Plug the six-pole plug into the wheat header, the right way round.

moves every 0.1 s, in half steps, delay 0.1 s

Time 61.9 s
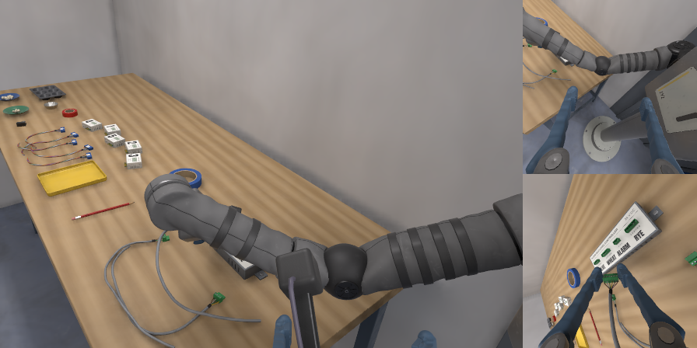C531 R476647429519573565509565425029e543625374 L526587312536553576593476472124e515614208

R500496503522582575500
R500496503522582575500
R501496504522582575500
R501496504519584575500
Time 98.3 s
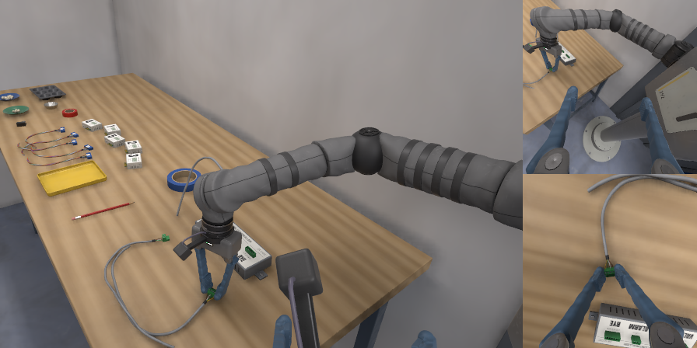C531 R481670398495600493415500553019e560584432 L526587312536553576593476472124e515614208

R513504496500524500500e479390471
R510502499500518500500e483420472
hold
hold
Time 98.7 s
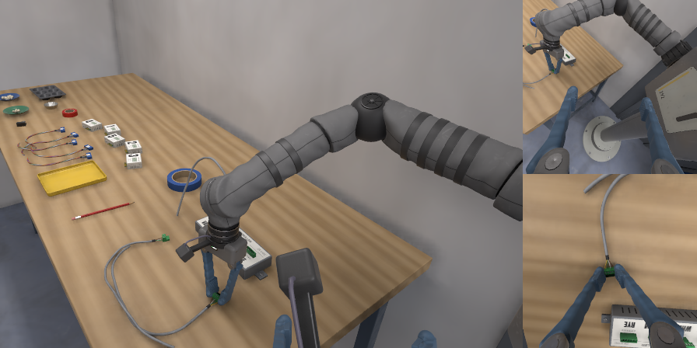C531 R484671397495600493422500562019e558571429 L526587312536554576593476472124e515614208

R500500500500502500500
hold
hold
R500500500500500500533
hold
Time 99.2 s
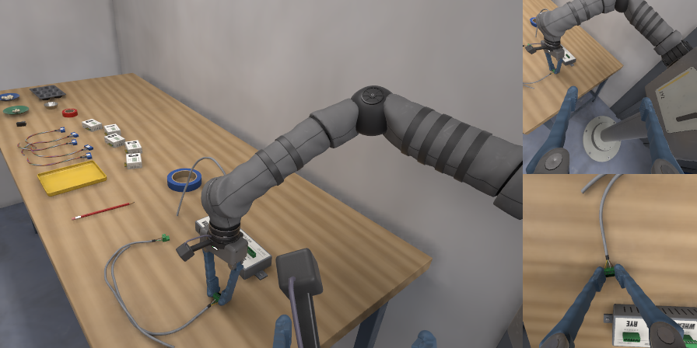C531 R484671397495600493423500564019e557568428 L526587312536553576593476472124e515614208

hold
hold
hold
hold
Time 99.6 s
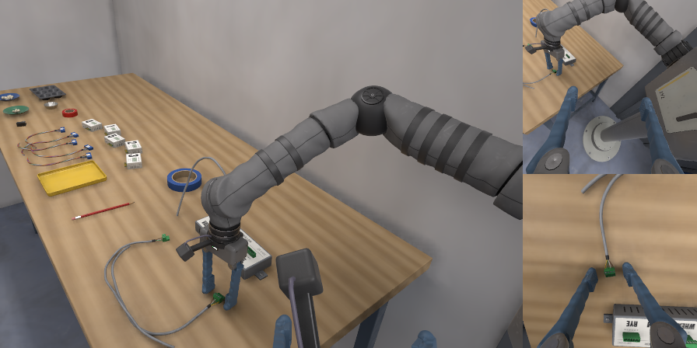C531 R484671397495600493423500564052e557568428 L526587312536553576593476472124e515614208

hold
R500494500
R500484500
R501468499e504472499
R504450496e507456496
R510432491500488500500
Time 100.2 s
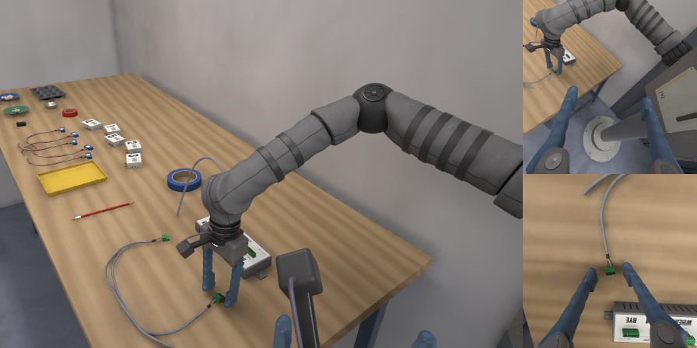C531 R484668397495600493423500564052e557567428 L526587312536553576593476472124e515614208

R519418485500476500500
R525412480500468500500
R528410477501466499500
R528416477501474499500
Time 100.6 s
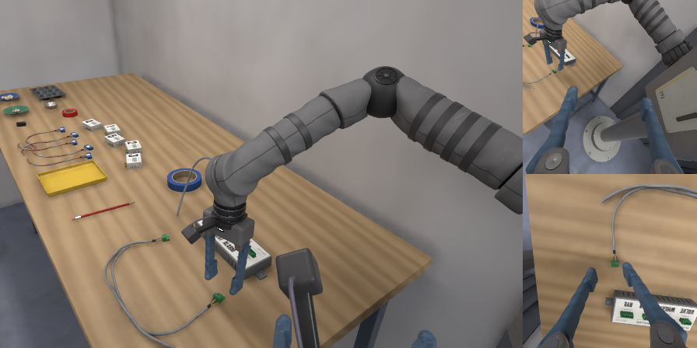C531 R487656395495600493416500554052e561559429 L526587312536553576593476472124e515614208

R525426480
R520446487
R513464491
R506480495
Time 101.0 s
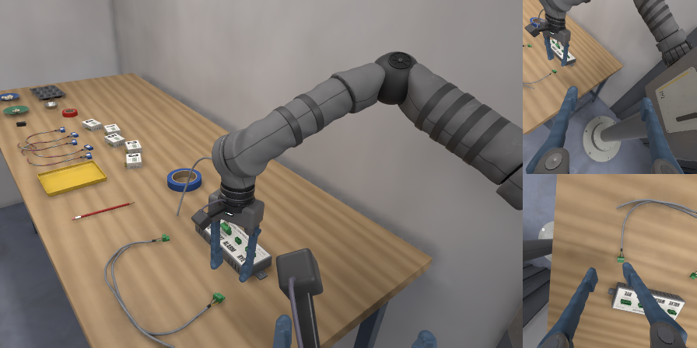C531 R491644392496600493412499547052e565552430 L526587312536553576593476472124e515614208

R503488497
hold
hold
hold
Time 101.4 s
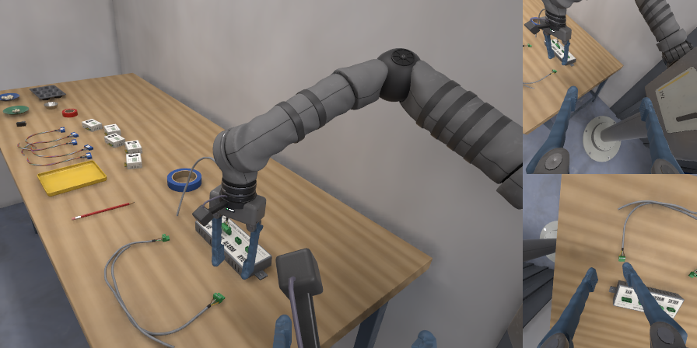C531 R491642391496600493411500547052e566550430 L526587312536553576593476472124e515614208

hold
hold
hold
hold
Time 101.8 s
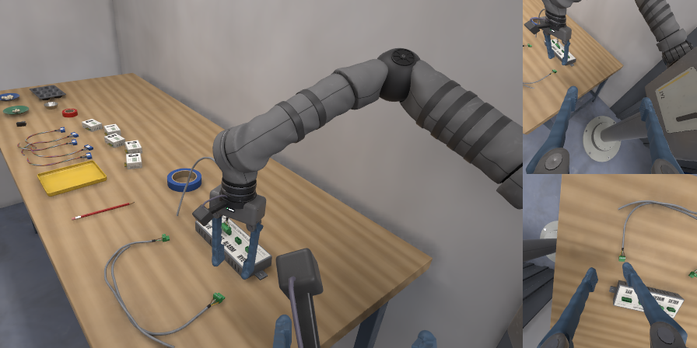C531 R491642391496600493411500547052e566550430 L526587312536553576593476472124e515614208

hold
hold
hold
hold
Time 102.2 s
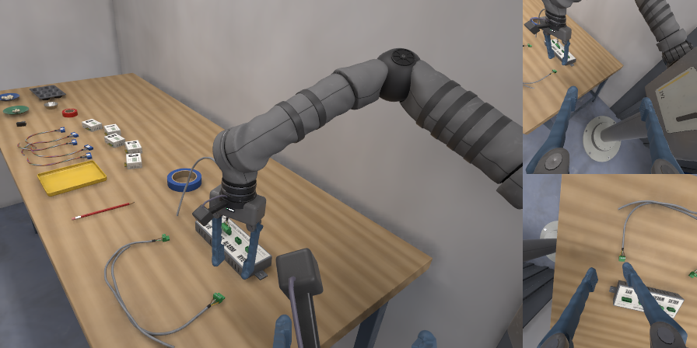C531 R491642391496600493411500547052e566550430 L526587312536553576593476472124e515614208

done
